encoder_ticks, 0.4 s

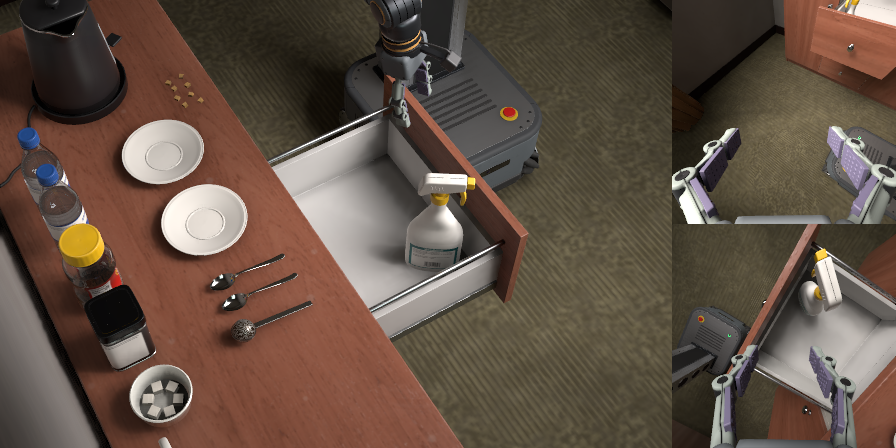R joints 4 49 91 56 -88 -29, 467 -429 338, 12 13 -98, 50 -87 -5, 68. L joints -14 51 101 89 -53 118, 475 291 344, 45 -58 -68, -81 -59 -2, 106. Torso joints 800. Camera 1393 -1098 1615, -50 27 -82, 50 87 -1
2098,2602,3086,2684,1046,1723,68,1889,2630,3196,3066,1450,3390,106,800

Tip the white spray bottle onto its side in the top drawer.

2313,2488,2783,2612,1063,1315,64,1890,2629,3195,3066,1449,3389,106,800
